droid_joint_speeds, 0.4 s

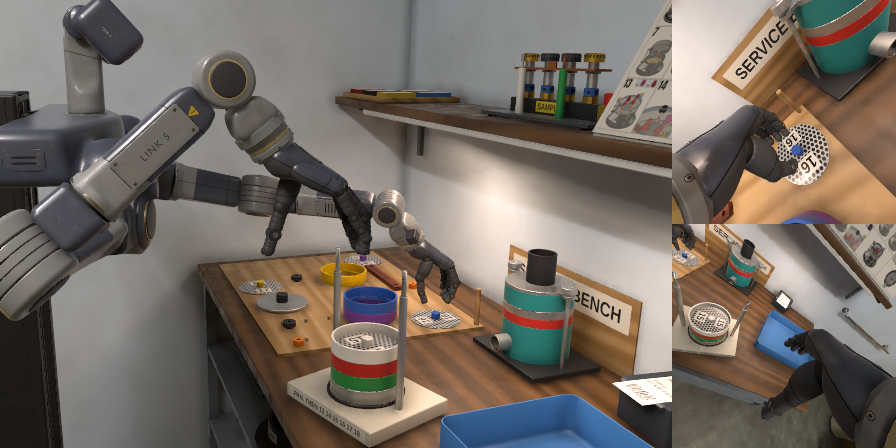R joints 103 97 -45 102 104 -95 7, 340 -431 355, 0 0 -100, 100 0 0, 96, tips 15 -12 123, 21 106 124, 4 106 125, -13 107 122, -28 104 102. L joints 8 78 -76 34 57 -53 25, 746 104 63, 0 0 -100, -100 9 0, 38, tips 15 -21 124, 21 -73 125, 4 -73 125, -12 -74 122, -28 -76 109. Torso joints 549. Base. Camera 152 -1256 589, 25 94 -24, 97 -25 2

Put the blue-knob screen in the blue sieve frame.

[0.00, 0.00, 0.00, 0.00, 0.00, 0.00, 0.00, 0.00, 0.000, 0.000, 0.000, 0.000, 0.000, 0.000, 0.000, 0.000, 0.000, 0.000, 0.000, 0.000, 0.000, 0.000, 0.000, -0.03, -0.05, 0.01, -0.07, -0.02, 0.07, -0.02, 0.67, 0.001, -0.019, -0.003, 0.000, 0.006, -0.001, 0.000, 0.000, 0.000, 0.000, 0.007, 0.000, 0.000, 0.010, 0.000, 0.000, 0.000, 0.000, 0.000]
